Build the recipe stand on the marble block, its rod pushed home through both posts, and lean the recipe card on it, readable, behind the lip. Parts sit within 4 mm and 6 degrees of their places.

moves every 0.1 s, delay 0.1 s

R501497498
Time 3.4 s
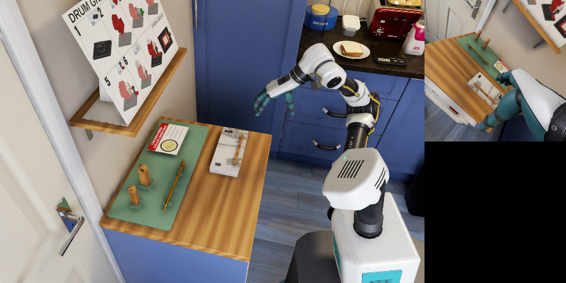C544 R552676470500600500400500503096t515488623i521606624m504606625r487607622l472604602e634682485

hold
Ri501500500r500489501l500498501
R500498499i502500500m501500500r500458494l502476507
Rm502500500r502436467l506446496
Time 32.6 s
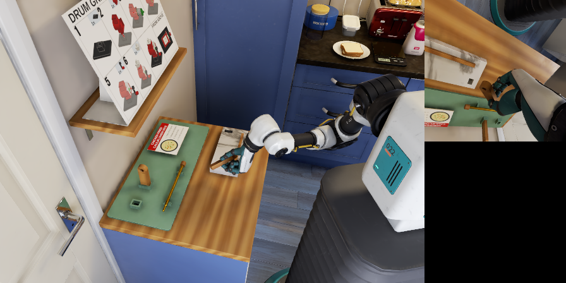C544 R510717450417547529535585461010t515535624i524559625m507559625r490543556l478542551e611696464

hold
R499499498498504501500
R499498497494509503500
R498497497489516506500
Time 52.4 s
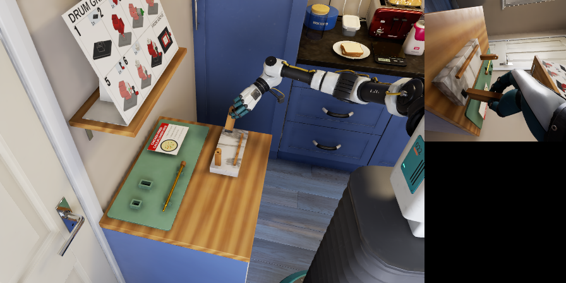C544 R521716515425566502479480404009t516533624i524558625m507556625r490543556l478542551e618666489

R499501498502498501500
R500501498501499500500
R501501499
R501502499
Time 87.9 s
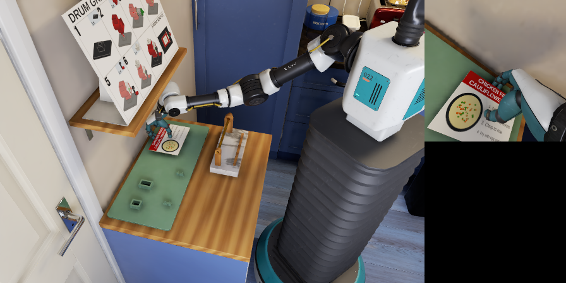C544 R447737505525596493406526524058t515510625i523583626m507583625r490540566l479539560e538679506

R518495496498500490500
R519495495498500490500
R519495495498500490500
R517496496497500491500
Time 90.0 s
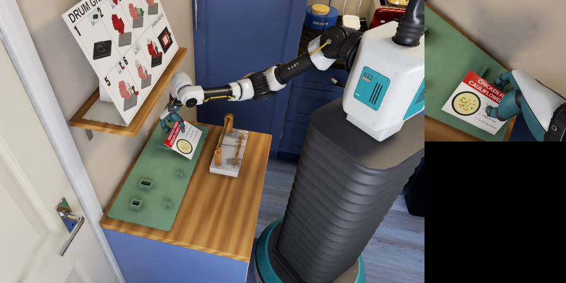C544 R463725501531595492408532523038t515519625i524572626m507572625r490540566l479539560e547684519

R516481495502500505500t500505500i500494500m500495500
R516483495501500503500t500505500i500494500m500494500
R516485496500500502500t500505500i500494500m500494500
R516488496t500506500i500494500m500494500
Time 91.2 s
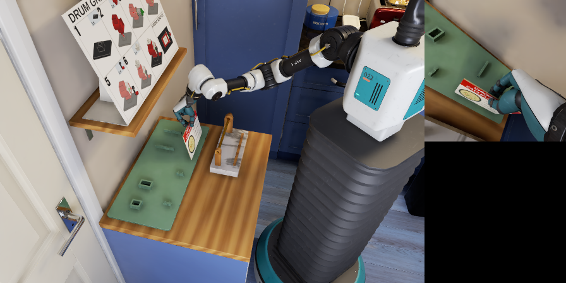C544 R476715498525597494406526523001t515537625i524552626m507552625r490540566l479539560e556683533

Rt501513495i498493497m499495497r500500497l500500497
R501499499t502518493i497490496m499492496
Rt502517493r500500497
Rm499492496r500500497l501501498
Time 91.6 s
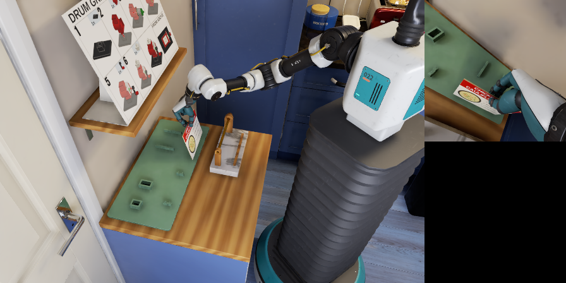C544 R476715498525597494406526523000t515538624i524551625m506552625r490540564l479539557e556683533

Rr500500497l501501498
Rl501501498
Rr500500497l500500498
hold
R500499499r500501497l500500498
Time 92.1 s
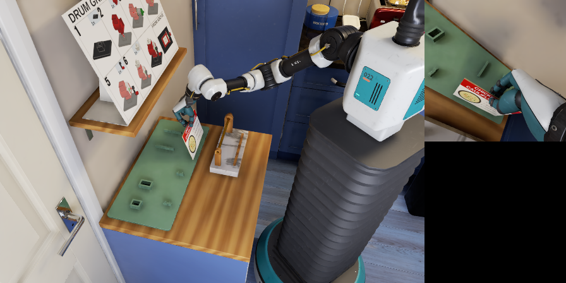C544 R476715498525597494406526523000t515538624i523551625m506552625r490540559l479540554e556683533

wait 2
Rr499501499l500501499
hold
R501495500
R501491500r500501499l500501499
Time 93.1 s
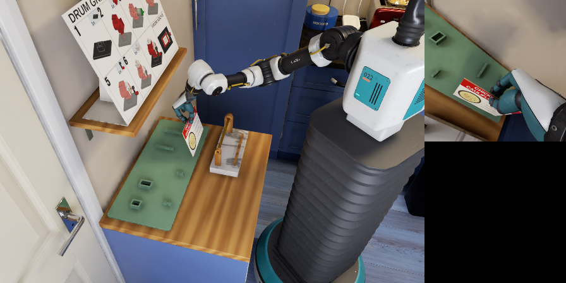C544 R476709497525596493406526522000t515538624i523551625m506552625r490542556l478542551e554679536

R519459485496496496500
R522460486497496496500
R522463488498497497500
R521467491500498499500
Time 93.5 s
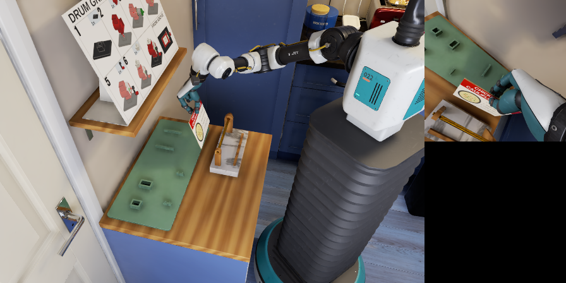C544 R484692492530595490406531517000t515538624i523551625m506552625r490542556l478542551e550668543

R518474494501499499500
R513483496501499499500
R507491497
R502496498
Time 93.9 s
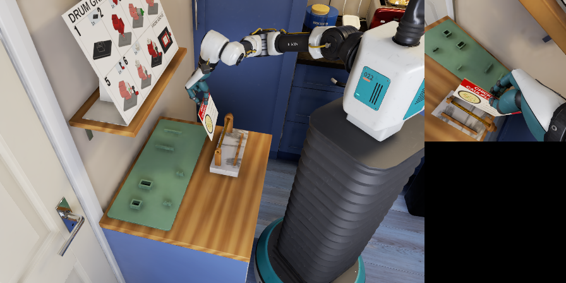C544 R491681490531595492406532515000t515538624i523551625m506552625r490542556l478542551e548654550

hold
hold
hold
hold
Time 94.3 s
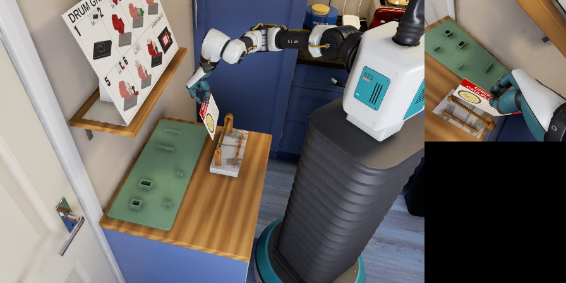C544 R492681490531595492406532515000t515538624i523551625m506552625r490542556l478542551e548652552

Rt502516494m500491495r500501500
R500498497
hold
R499498497
R499498498501500500500
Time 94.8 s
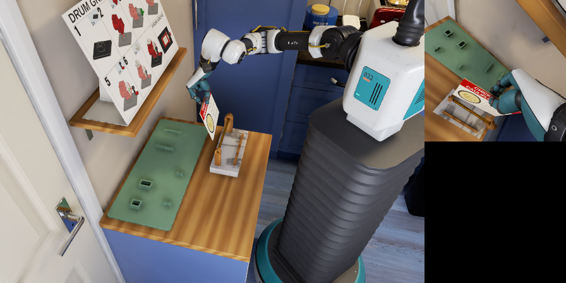C544 R492680490531595492406532515000t515538624i523551625m508551625r490543556l478542551e548654551

hold
hold
B499506498
B497517494
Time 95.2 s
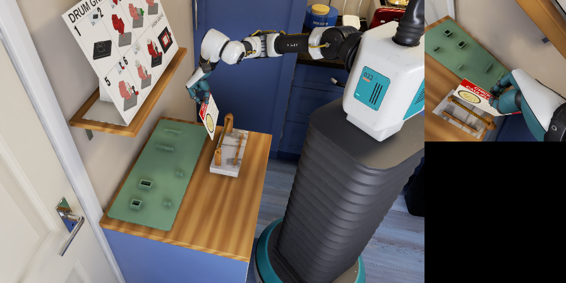C544 R491680490532595492407532515000t515538624i523551625m508551625r490543556l478542551e547657549

R503497496 B494529491
B492538488
B490546485
B490552482
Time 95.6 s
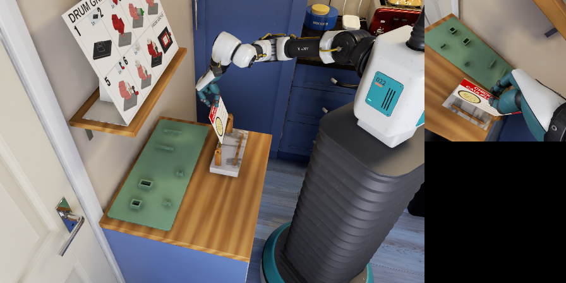C544 R503680484531595491407532518000t515538624i523551625m508551625r490543556l478542551e558657542

B489555481
B489553482
B490552483
B491547485
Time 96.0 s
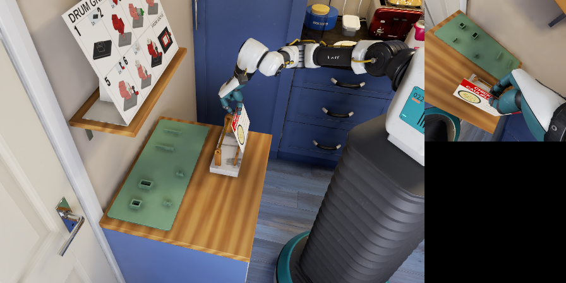C544 R522680473531595490408532523000t515538624i523551625m508551625r490543556l478542551e579657529

B492538487
B494529490
B496518494
hold
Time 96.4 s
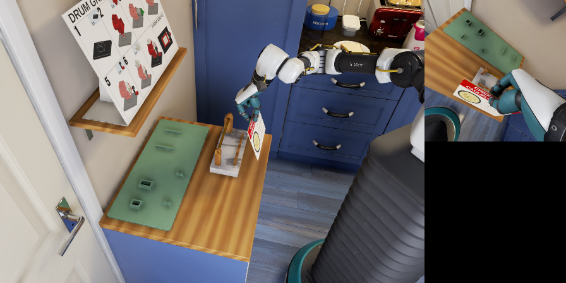C544 R534680465530595489409532526000t515538624i523551625m508551625r490543556l478542551e595656519

hold
R497500502 B500500500
R495501501
R494502500500500500500
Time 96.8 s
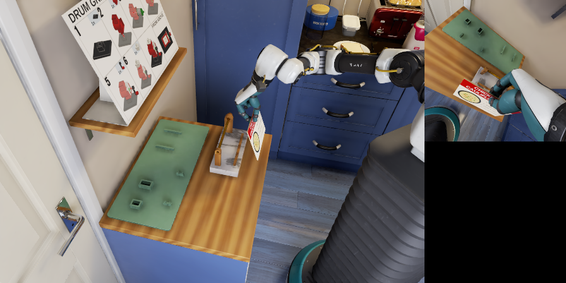C544 R532681467531594488409533526000t515538624i523551625m508551625r490543556l478542551e597656518

R487508505499499499500
R477514515499499498500
R471517524500499497500
R469517531501499497500
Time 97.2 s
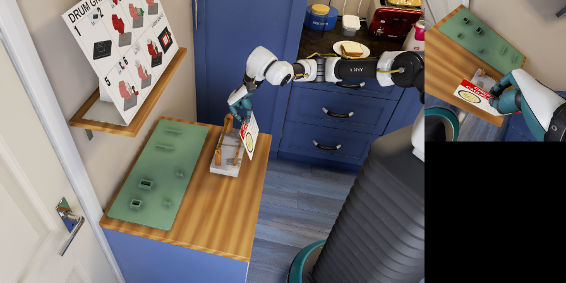C544 R526686471533594487410535525000t515538624i523551625m508551625r490543556l478542551e595662513

R471516534502499498500
R475516533502499499500
R480521527502499499500
R484526520501500498500
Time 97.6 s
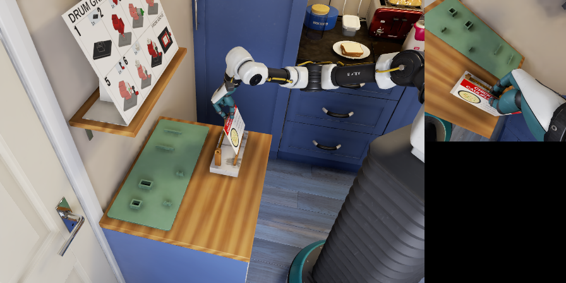C544 R513694486537592489411538524000t515538624i523551625m508551625r490543556l478542551e592667506

R489529510501500497500
R494529504500500496500
R497522501
R498513500500500499500
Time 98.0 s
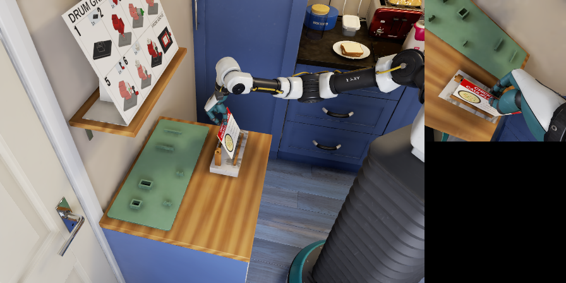C544 R509707490542590489413543524000t515538624i523551625m508551625r490543556l478542551e588672498

R500505500t503516494i498492497m498490494
hold
hold
hold
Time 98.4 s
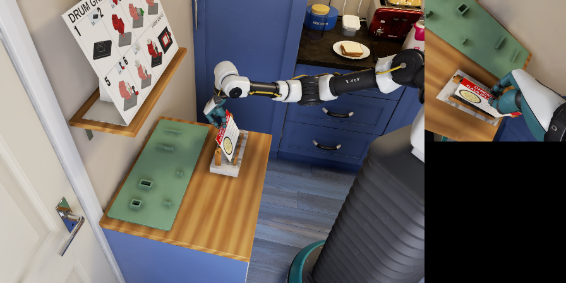C544 R508709490542590489413544524000t516538624i524551626m508551624r490543556l478542551e588674496

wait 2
R502498501
hold
R502498500
hold
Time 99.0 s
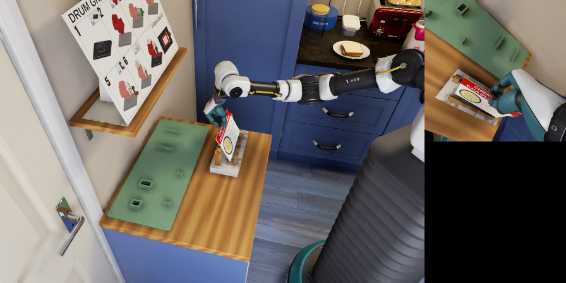C544 R508709490542590489413544524000t516538624i524551626m508551624r490543556l478542551e588673496

hold
R502499499499500499500
R502501499498499498500
R501502499497499498500
R501503499497499498500
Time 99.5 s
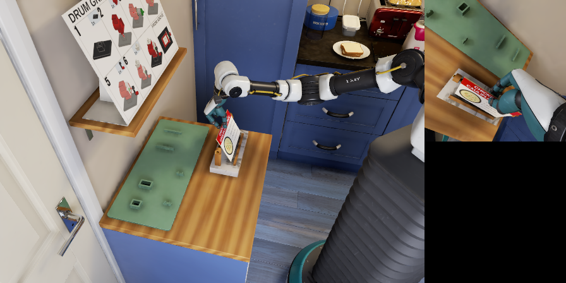C544 R509710490544589488414545522000t516538624i524551626m508551624r490543556l478542551e588673496

R502503499497498498500
R501503499497498498500
R500503499498500498500
R500503499499500497500
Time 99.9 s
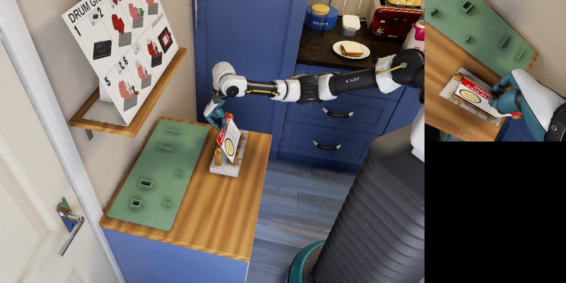C544 R509712490547587485415549518000t516538624i524551626m508551624r490543556l478542551e587673495

R500502500
R500500500500500499500
R501499499500500499500
hold
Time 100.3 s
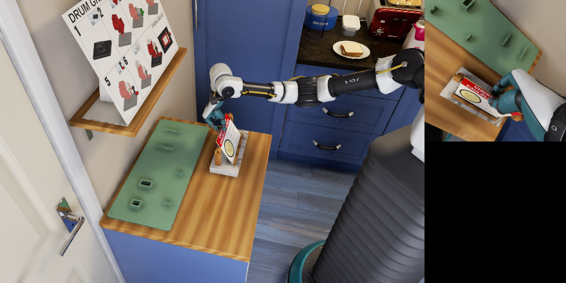C544 R508713490550585484416552518000t516538624i524551626m508551624r490543556l478542551e585673492

hold
hold
Rt501509498i499496499m498495498
R501498500t500501500i500499500m500499500
Rt500498500i500502500m500502500
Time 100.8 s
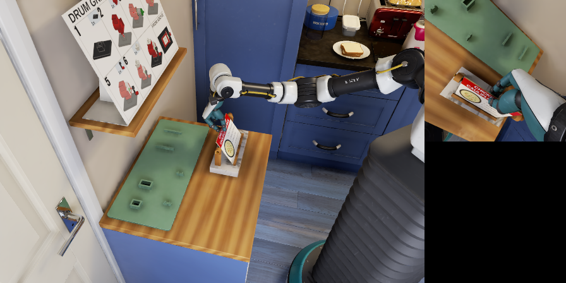C544 R508714490550585484417553518000t516537624i524551626m508551625r490543556l478542551e584673492

Rt500496499i501507501m501504499
Rt500490499i500513499m501514499r500499502l500499501
Rt500478500i500523499m501526500r500500504l501498505
Rt499480500i500523499m499523501r500499503l500499503
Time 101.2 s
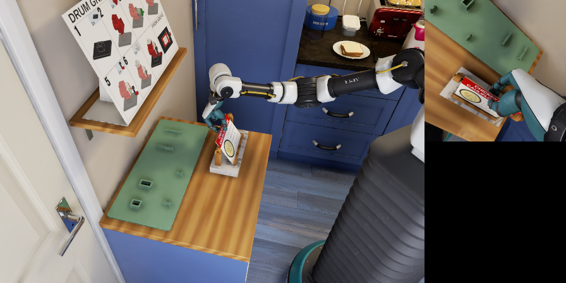C544 R508714490550585484417553518009t516533624i524557626m509556624r490543556l478542551e584672492

Rt499487500i499516500m498515501r500498506l501498506
Rm497505501r500498505
Ri500501500r500500504
Rr500500502l500500502
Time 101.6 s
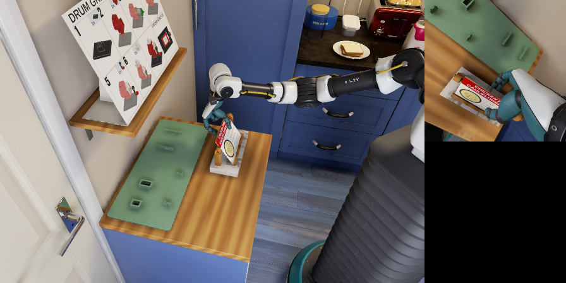C544 R508714490550585484417553518050t515514624i523579626m507579625r490540563l479539558e584672492

Rr500500502
hold
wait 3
R500495500
R497491500
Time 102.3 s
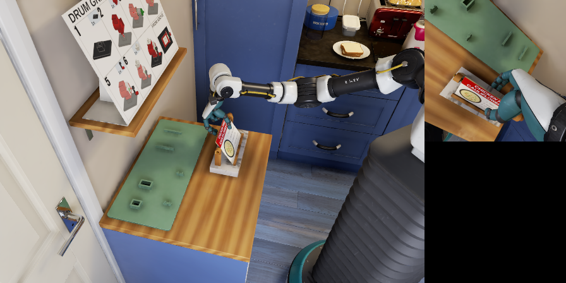C544 R508714490550585484417553518050t515514624i524579626m506579626r490541566l479539559e584672492

R494483502
R491475504500500501500
R491466505499500503500
R496459505498500505500
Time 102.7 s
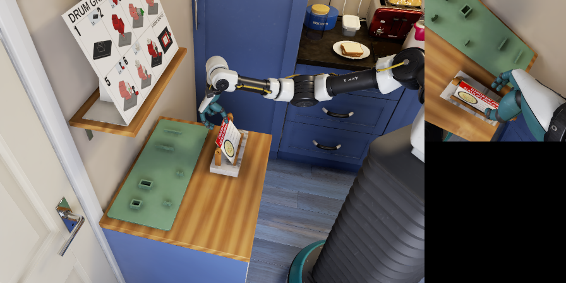C544 R504706491549585484416552517050t515514624i524579626m506579626r490541566l479539559e580669490

R501456504498500506500
R504456504498499507500
R504464502498499505500
R504475500
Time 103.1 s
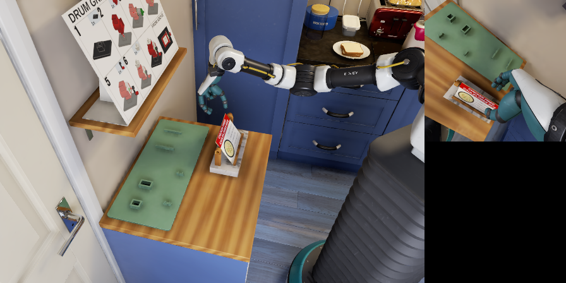C544 R504688493542589482412544515050t515514624i524579626m506579626r490541566l479539559e581663497

R503486498
hold
hold
hold
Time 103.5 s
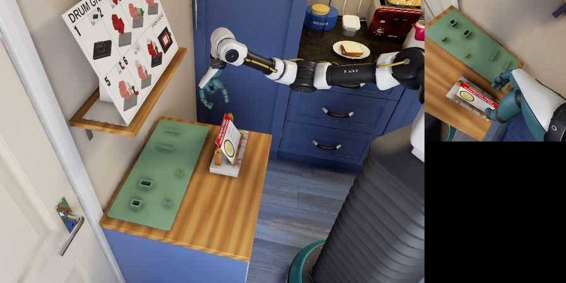C544 R504684493541589481411544515050t515514624i524579626m506579626r490541566l479539559e581661499

R502498500500500501500
hold
hold
hold
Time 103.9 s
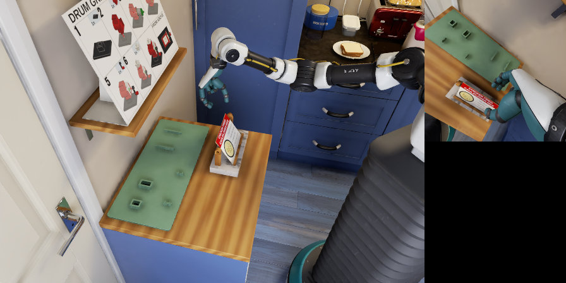C544 R504683493540590481411543515050t515514624i524579626m506579626r490541566l479539559e581660499

hold
hold
hold
hold
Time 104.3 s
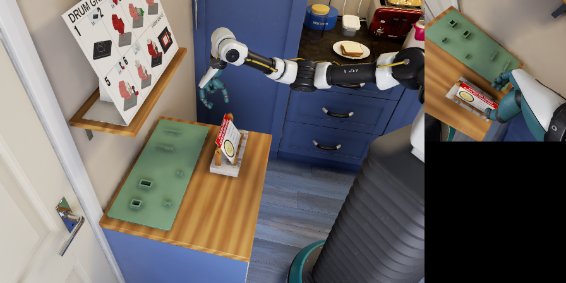C544 R504684493540589481411543515050t515514624i524579626m506579626r490541566l479539559e581660499

hold
hold
hold
hold
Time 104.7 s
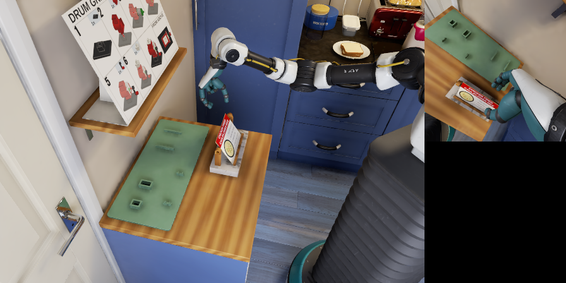C544 R504684493540589481411543515050t515514624i524579626m506579626r490541566l479539559e581661499

done
